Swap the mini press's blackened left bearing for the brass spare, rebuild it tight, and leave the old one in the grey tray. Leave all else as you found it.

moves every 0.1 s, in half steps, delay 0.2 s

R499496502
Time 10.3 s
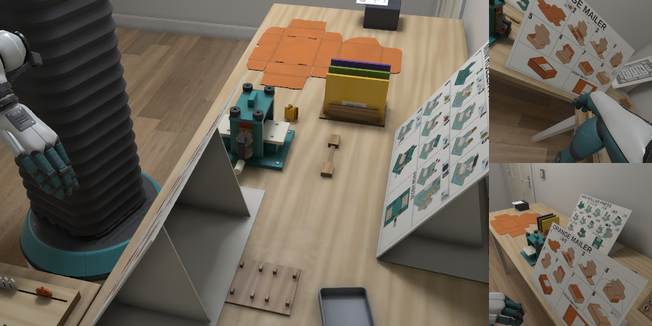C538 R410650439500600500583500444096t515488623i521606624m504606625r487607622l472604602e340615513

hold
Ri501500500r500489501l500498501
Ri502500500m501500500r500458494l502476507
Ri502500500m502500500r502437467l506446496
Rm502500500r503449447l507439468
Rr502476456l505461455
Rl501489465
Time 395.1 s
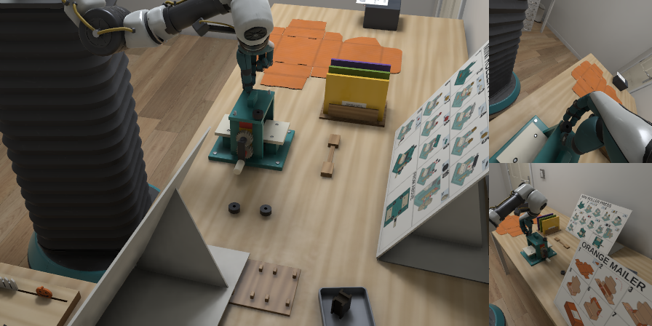C538 R502646513501600500505500600018t515528625i524563625m506560625r490540566l479539559e428613510

R496498501500612500500t502519495i499491498m499493496r500500497l500500497
R497498503500612500500t503520494i498490497m499490495l501500497
R498498506500614500500i498489496m499489495r500500497
R499496504500610500500t504518494r500500497l501501498
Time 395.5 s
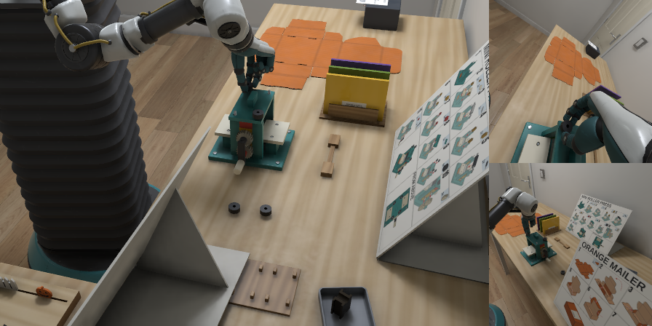C538 R502646512500600499570501572015t513531624i524562626m506561625r490540564l479539558e411623508

R499496504501608498500t505519494l500500498
R499496504501606498500r500500497l500500498
R499496504500606500500m500491496l500500498
R501496504498610501500r500501497l500501498
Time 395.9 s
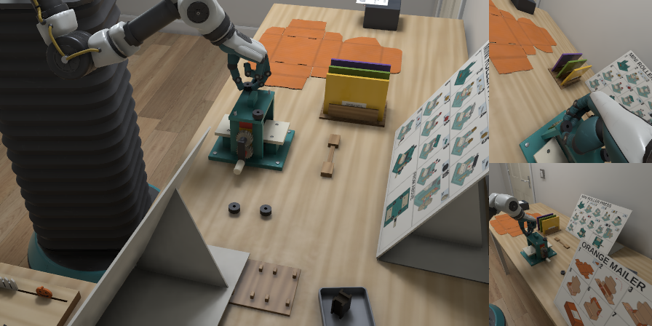C538 R502646512500600500600500500015t514531624i524561625m506560625r490540561l479539555e406631526

R501496504498610501500
R501496504498612499500
R501496504498612499500r499501498l500501498
R501496504498614501500m499492497
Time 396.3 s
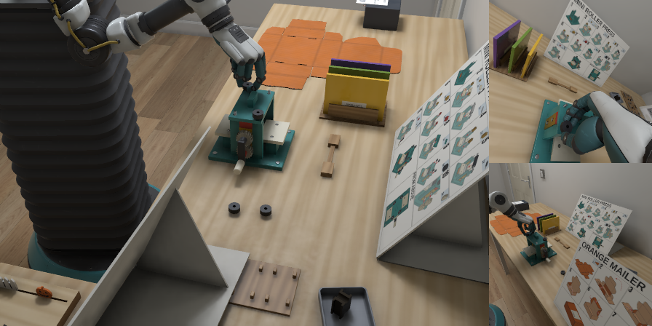C538 R501646512499600501576501435015t514531625i524561625m506560625r491541558l479540553e412631543

R501498502500616500500
R503494503500602500500t504513496i499493498m500494497
R501492502498560499500t501503500i500499500m500499500r500500501l500500501
R501490502498512499500t500499500i500502500m501502500
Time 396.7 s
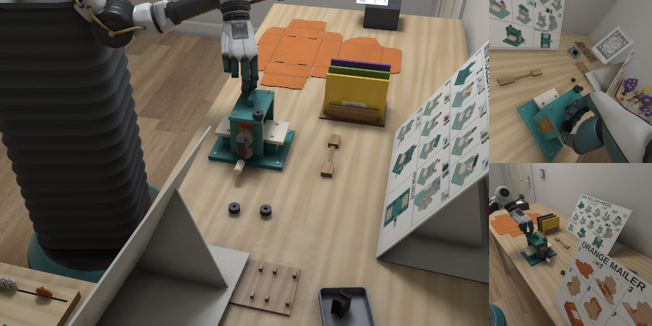C538 R501646513500600501494501400015t513531625i524561625m506560625r490542556l478541551e429620550

R501492502500452500500t500497500i500504500m500504500
R501494502502410501500t501494500i500507500m500507500r500500501
R498494501500392500500t502494499i500507500m500508499r500499504l501498503
R498496501498390499500t502496500i500504500l500499503
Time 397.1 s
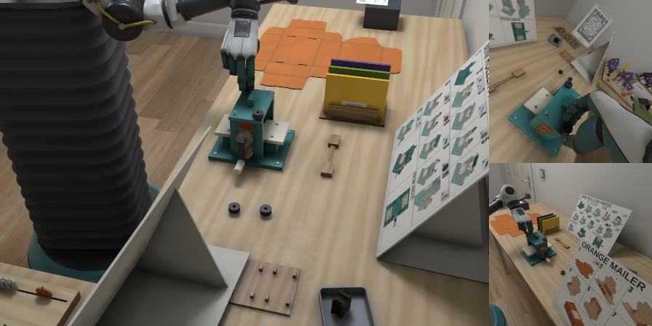C538 R502646513499600501502501400021t513528625i524564625m507564626r490542557l478541552e424624550

R499498502501388498500t501499500l501498503
R503502503502388501500m501507502r500500502l501499504
R502500501500390500500t500501500r500500502l501499504
R499498502501394498500m500499501r500500502l500501503
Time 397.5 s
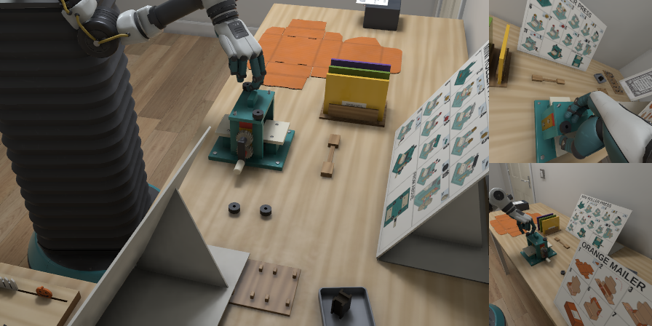C538 R501645513499600500575500434032t515523625i524569625m507570625r490541561l478539555e411631541

R497498503502396499500m500498500r500500502l500500502
R497496503502396501500r500500502l500500501
R498496501502396501500r500500502
R499496502502390501500t500505500i500495500m500495500r500500502
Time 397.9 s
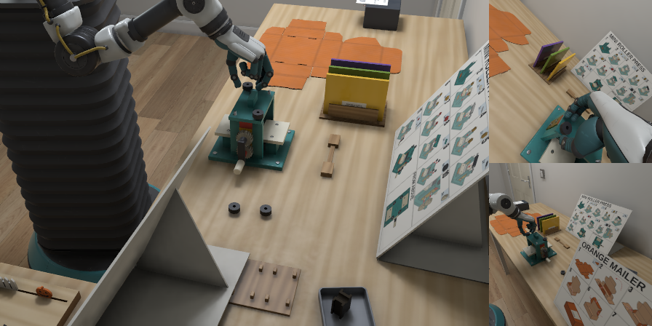C538 R502646513500600499600500507031t515524625i524569625m507570626r490540564l479539559e407629519

R499496502502388501500t500506500
R499496502503388503500i500495500m500495500
R500496500501390502500t500505500i500495500m500494500
R499496502502392501500t500502500i500495500m500495500
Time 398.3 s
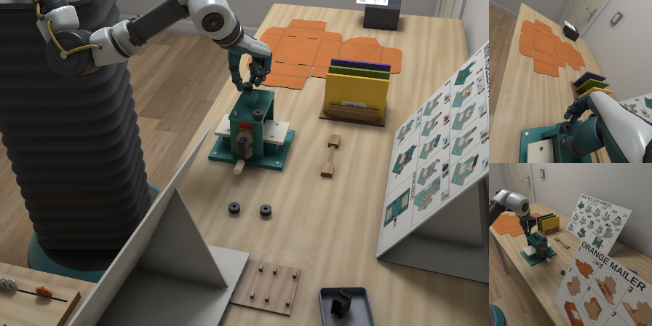C538 R502646513501600498563501578022t515528625i524565625m507566625r490540566l479539559e417620507

R497496503504426501500t500500499i500494500m500494500
R497498503501466502500t500507498i499496499m500498499
R496500501t501515496i499495498m499496498r500500497l501501498
Rt502522493i498492496m499494496
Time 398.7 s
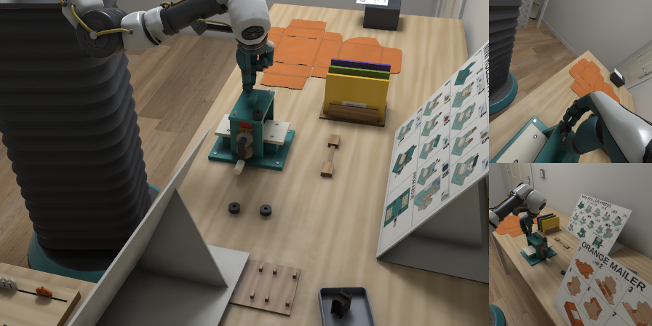C538 R502646513501600500505500600017t515528625i524562626m507560626r490540566l479539559e430611511

R496498501t502518495i499493497m500495497r500500497l501500497
Rt502518494i498491497m500494497r500500497l500500498
R497496503500506500500i498490497l500500498
R497498503500542500500r500500497l500500498
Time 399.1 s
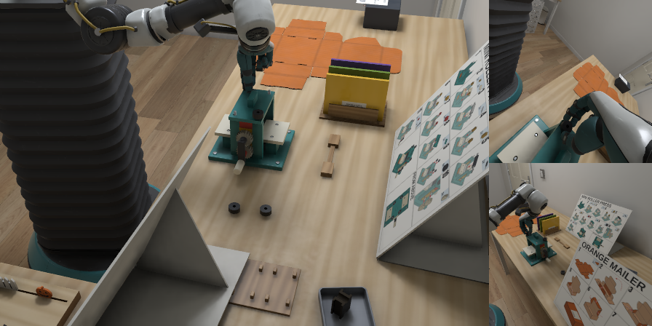C538 R502646513501600500503500600015t515532624i524562625m506560625r490540563l479540557e430611511

R497498503500584500500t502515496i499491498m500495498r500500497l501501498
R495496503500606500500t503513496i499493498l500501498
R497498503500612500500t503515496i499492498r500501497l500501498
R499498504500612500500t504517495i498491497m499493497l500500498
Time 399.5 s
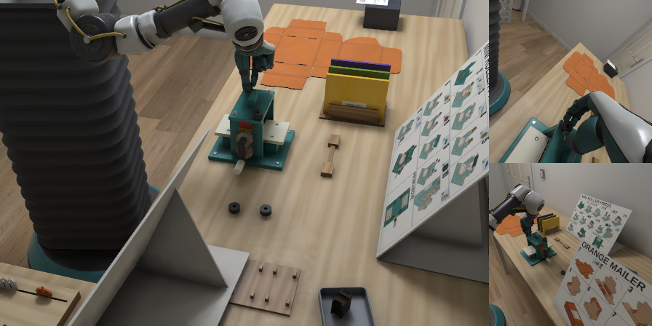C538 R502646513500600499543501590015t513532624i524562626m506561625r490540559l479540554e417619507

R499498504501612498500m499492497l500501498
R499498504501608498500t505518494r500501499
R499498504498604499500m500493497
R501498504498606501500
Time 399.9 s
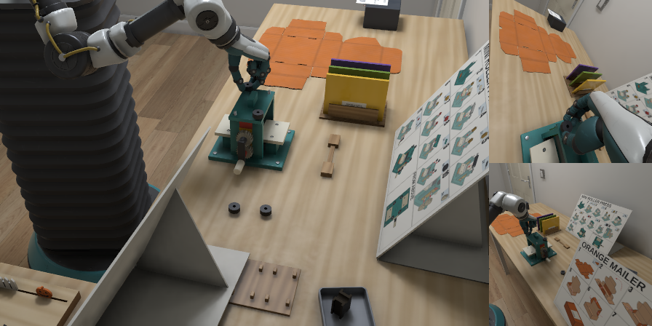C538 R501646512500600500595500530015t513532624i523562625m506560625r490541557l478541552e406629517

R501498504498608499500i499490497r499501499
R501498504498610499500
R501496504499610502500
R503496503499612502500
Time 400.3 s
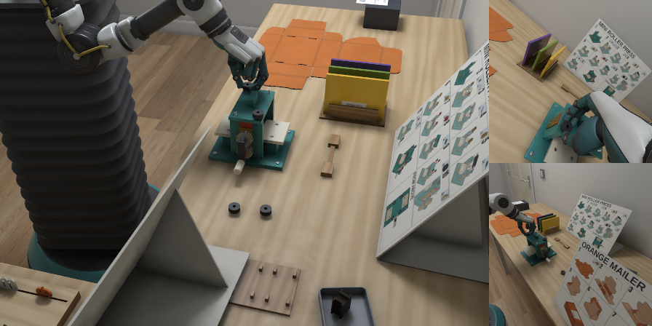C538 R501646512500600500588500453015t514532624i524562625m506560625r490542556l478542551e410632540

R503498503498614501500
R499498502498614501500
R501498502500614500500t507518495i498492497m499493497
R501494502498586499500t503509498i499496499m500497499
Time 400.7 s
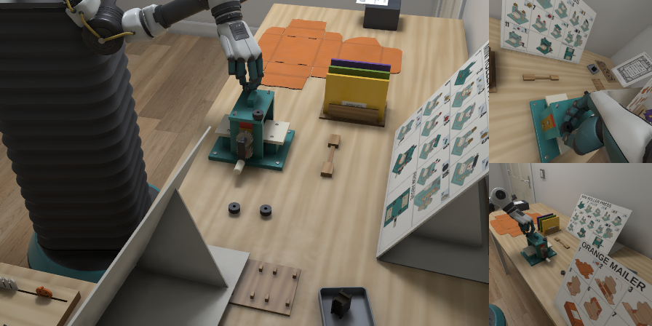C538 R501646513500600500526500403014t512531624i524561625m506561625r490542556l478542551e423624550

R501492502498544501500t499500500i501500500m501501500
R501492502500486500500t499498500i500502500m501503500
R500492500502430501500t500496500i500504500m500504500
R498494501500398500500t502493500i499508500m500507500r500499502l500499501
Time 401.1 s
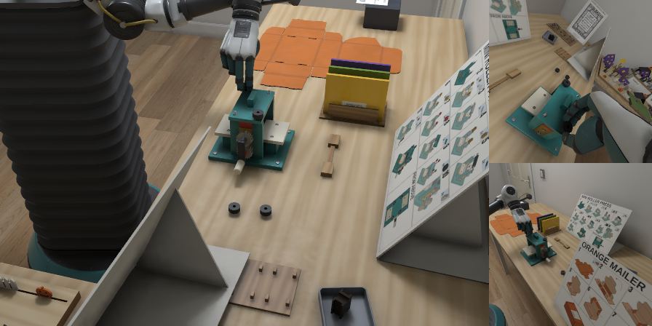C538 R501646513500600500476500403016t512531624i524562626m506561625r490542556l478542551e431619550

R498494501500390500500t503495500m500507500r500499504l501497503
R498496501500388500500i500504500m500504500r501497505l501498505
R503498503501386498500t502500500m501505501r500499506l500499503
R503504503500390500500i500499500m501505502l500500502
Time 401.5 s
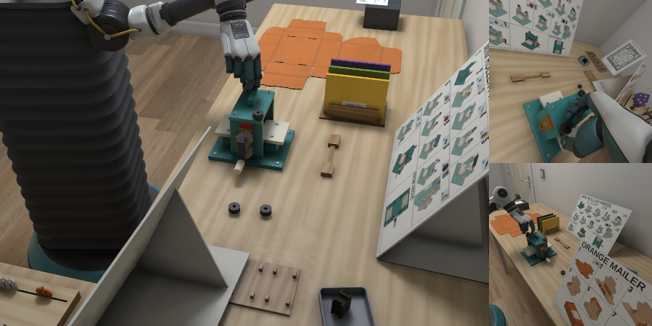C538 R501645513499600500549501413028t514524624i524570626m505565624r490541559l478540553e416629547

R502498501501392498500m500502501r500501503l500500502
R499496502502394499500m500499500r500500502
R497496503502396501500r500500502l501500502
R497496503502396501500r500500502
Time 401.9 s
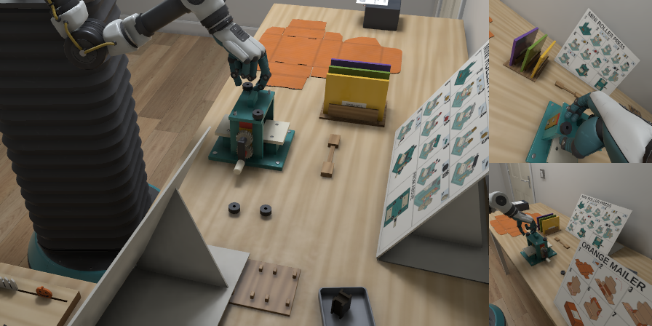C538 R502646512500600499597500477031t515524624i524569626m507571626r490540564l478539557e407631528

R499496504502394501500l500500502
R499498502502390501500t500505500i500494500m500495500
R500496500504388501500l500500501
R500494500504390501500t500505500i500494500m500495500
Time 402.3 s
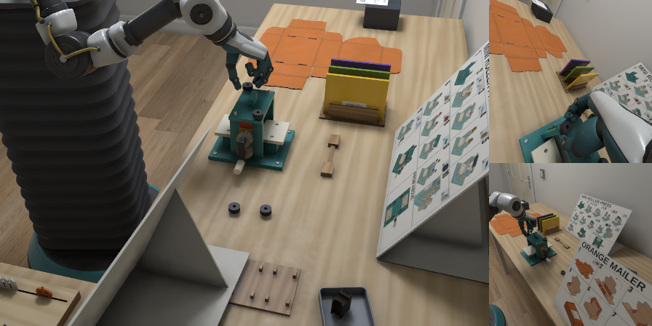C538 R501646513500600498585501553030t515524624i524569626m507569625r490540566l479539559e411624509

R499494502502388501500t500505500i500494500m500495500
R499496504502404501500t500502500i500499500m500495500
R497498503501442502500t500499500m500495500
R496500501501494502500m500495500
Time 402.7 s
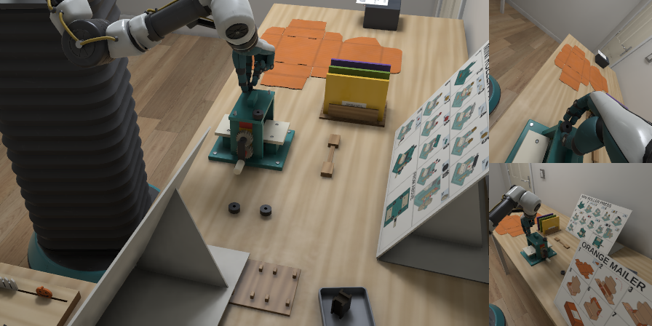C538 R502646513501600499520500598019t515529625i524563626m507562625r490540566l478539559e428613510

R496498499500556500500t500504499i500496499m500499499
R496498499498596499500t501513497i499493498m499497498r500500498l500500499
R494498500500610500500t502519495i499490497m499493496r500500497l501500497
R498496501500612500500t503520494i498489497m499490496
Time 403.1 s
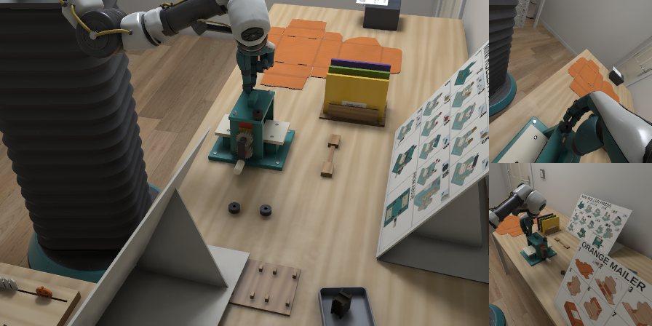C538 R502646513501600499531501595017t514529624i524562626m507561626r490540566l478539559e420617507

R499496504500612500500t504518494m500490495r500500497l501501497
R498496506500612500500i498489496r500500497l501501498
R498496506501610498500t505518494l501500498
R499496504501608498500m499491496r500500497l500500498
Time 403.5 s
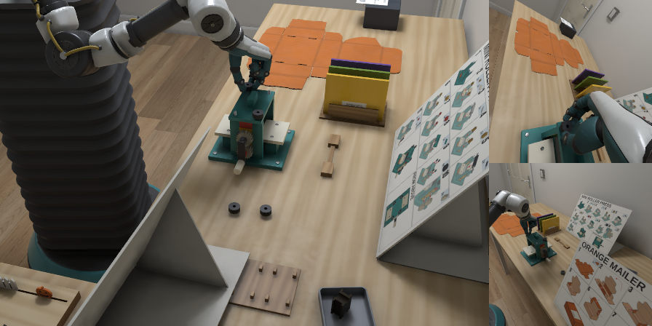C538 R502646512500600499591501542014t513531624i524561626m506560625r490540563l479540556e407628514

R499496504498606499500
R498496506498608501500t505519494r500501497l500500498
R500496506498610501500
R501496504500610500500r500501498l500501498
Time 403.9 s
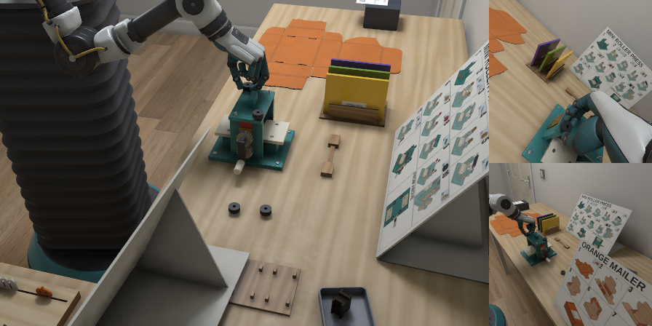C538 R501646512500600500597500474014t514531624i524561625m506559625r490540560l479540554e407632531

R501496504498614499500
R501496504498614501500t506519494r499501498
R499498502500614500500
R501494502500606500500t505514496i498492498m500493497r500501499l500501499
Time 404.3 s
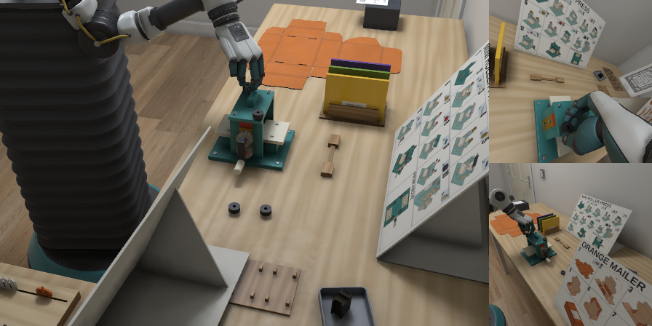C538 R501646513499600500537500407014t513531624i524561625m507560626r490541557l478541552e421626550

R501492502500572500500t501505499i499498500m500498500r501500500l500501500
R501490502500524500500t499499500i500501500m500502501r501499501l500500501
R501490502500462500500t499497500i500503500m500504500r500499501l500499501
R501492502500414500500t500496499i500505499m500505499
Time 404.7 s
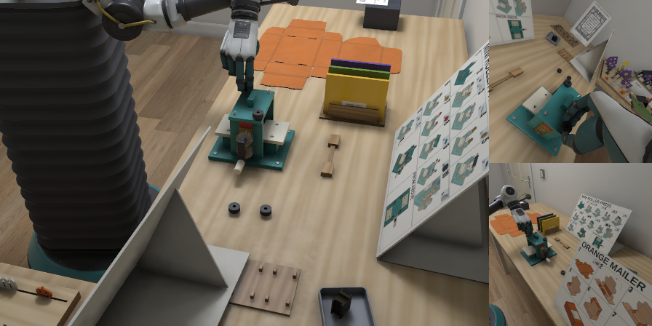C538 R501646513500600500477500403016t513530625i524562626m506561626r491542556l478542551e431619550

R498494501500394500500t501493500i500508500m501509499r500499504l500500502
R498496501501390498500t502496500i500505500r500499504l501498503
R498498501501388498500m500505500l501499505
R503502503501386498500r499501504
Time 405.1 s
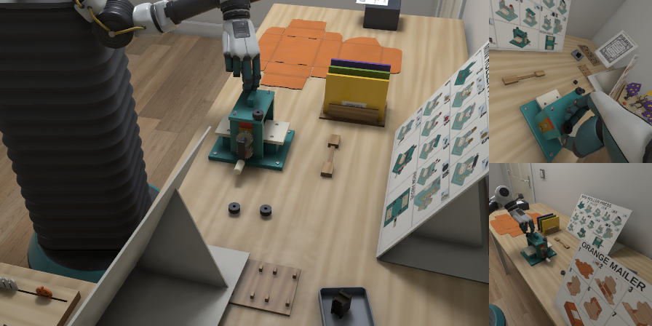C538 R502645513499600500528501404026t513526624i524567625m506566625r491541558l478541552e421626550

R502502501500388500500m500503501r499500504l500500503
R502498501500392500500m500500501r500500504
R499496502502396501500m500499500r500500502l500500502
R497496503502398501500m500498500r500500501
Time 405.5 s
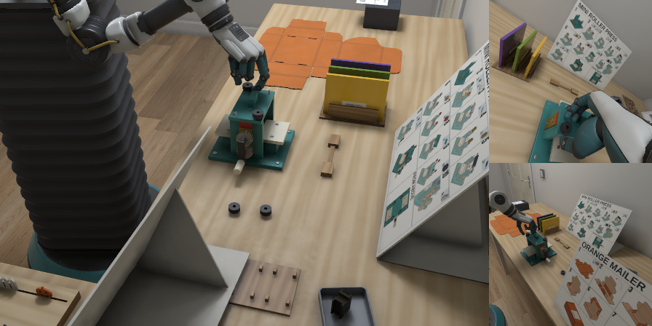C538 R502646513499600499594500465032t514524624i524569625m506571625r490540564l479539558e408632532

R497496503502394501500r500500501
R497496503504392501500t501502500i499497500m500497500
R499496502504390501500t501505500i499495500m500495500
R500496500504390501500i500495500m500495500
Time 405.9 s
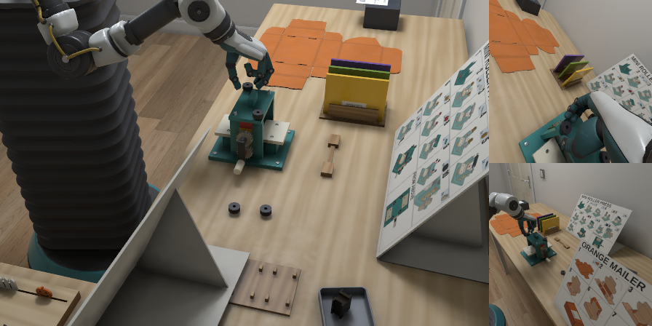C538 R502646513500600498591501542031t514524624i524569625m506569625r490540566l478540559e409625511

R500496500502388501500t500504500i500495500m500495500
R499494502502388501500t500504500i500495500m500495500
R497496503502420501500t500504500i500499500m500495500
R497498503502460501500t500499500m500494500
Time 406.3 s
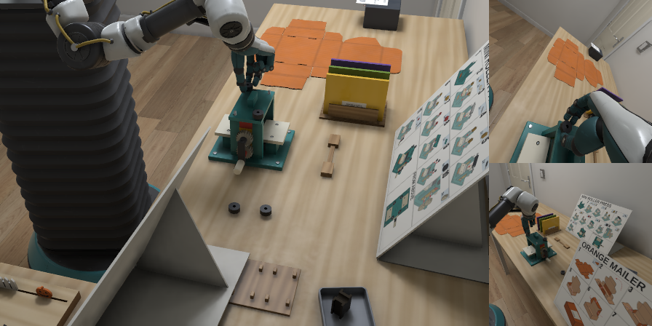C538 R502646513501600499530501595020t515529624i524564626m506563626r490540566l478540559e426614509

R496500501m500494500
R496498501499498502500t500506499i499495499m500498499
R496498501499500502500t501513497i499492498m500496497r500500497l501500498
Rt501519494i499490497m499493495
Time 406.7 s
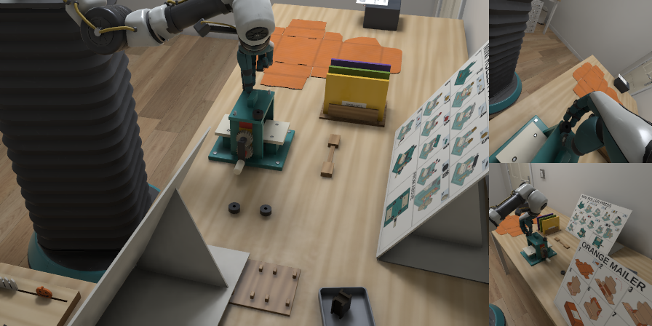C538 R502646513501600500503500600018t515528625i524563626m506559626r490540566l478540559e430611511

Rt502519494i499490497m499491496r500500497l501500497
R496498501500534500500t502519494i498489497r500500497
R496498501500580500500r500500497l500500498
R496498501500604500500r500500497l500500498
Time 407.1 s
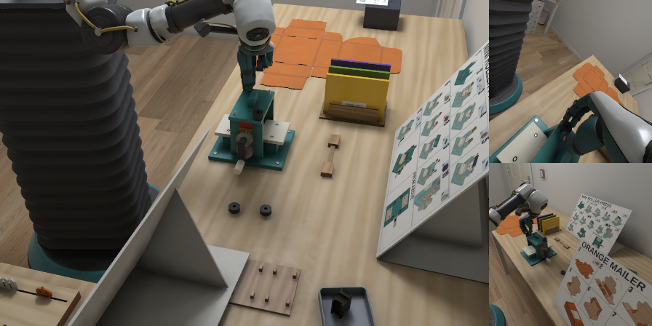C538 R502646513500600500506500600014t515531624i524562626m505558625r490540563l479540557e428613510

R498498501500610500500i498489496r500500497l500500498
R497498503500612500500
R497498503500612500500r500501497l500501498
R499498504500610500500
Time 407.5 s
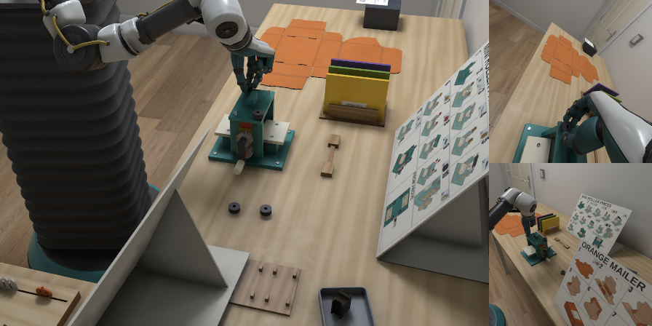C538 R502646513500600500565500576014t514531624i524561626m505559625r490540560l479540554e414621507

R499498504498606499500
R499498504498604499500t505519494r499501499l500501498
R499498504498606499500
R499498504498608501500
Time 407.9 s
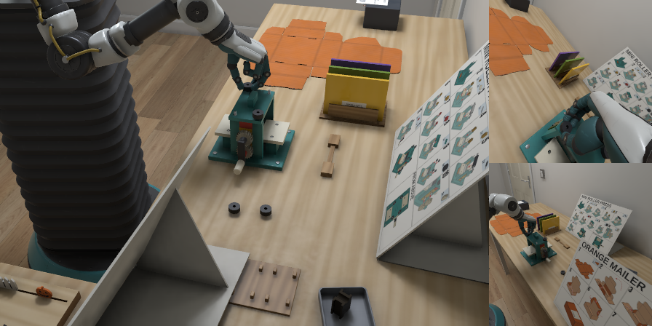C538 R502646512500600500600500495014t514531624i524561625m505559625r490541557l479541552e407631528

R499498504499610502500r500501499
R501498504499610502500
R501498504498612501500
R501500504498614501500m500493497r500501500
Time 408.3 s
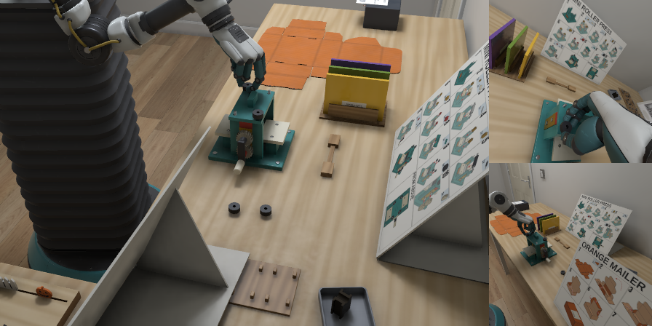C538 R501646512500600501566501425014t514531624i524561625m505558625r490542556l478541551e415629546

R503498505500612500500
R501496502500594500500t503511497i499494498m500496498
R501492502498554499500t500501500i500499500m500499500r500499500
R501490502500500500500t500498500i500502500m499502500
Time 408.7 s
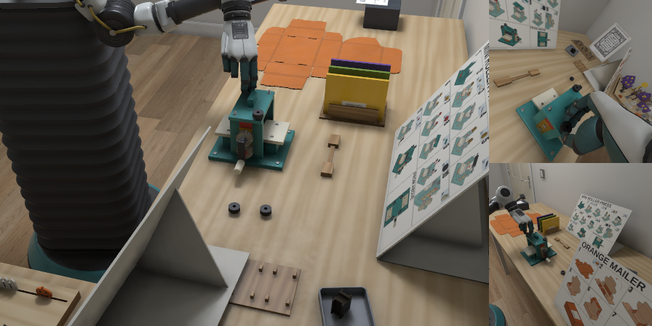C538 R501646513500600501490501400014t514531624i524561625m506559626r490543556l478541551e429620550

R501492502500440500500t501496500i500504500m500504500
R501494502500402500500t502493500i500508500m500510500r500500502l500499501
R497494503500390500500i500507500m501510499r500500504l500499503
R498496501500390500500t501498500i500504500r500499503l501498507
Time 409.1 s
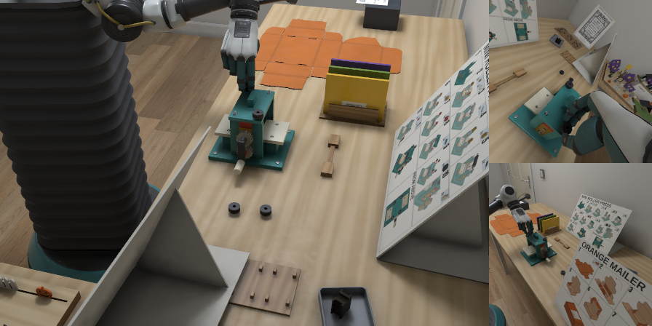C538 R502646513500600501496501400020t513528624i524563626m505562626r490542556l478541551e427621550

R501498502501386498500m501505500r500499506
R503502503500386500500m501506502r500499505l500500503
R502500501500390500500m501502501r500499504l500500502
R501498502502394499500m500499501r500500502l500500502
